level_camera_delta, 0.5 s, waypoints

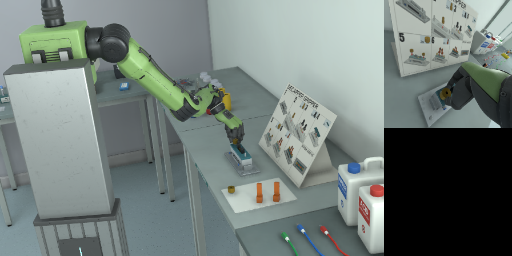R 91 898 1945, 4 100 9, 76 2 -65, 7, tips 7 31 123, 17 61 125, 7 45 63, -10 42 56. Base. Camera 979, -4 39 92, 100 10 0

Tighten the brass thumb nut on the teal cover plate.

R497500492500505500493t513541481i507461478m500500500r500500500 B500500499
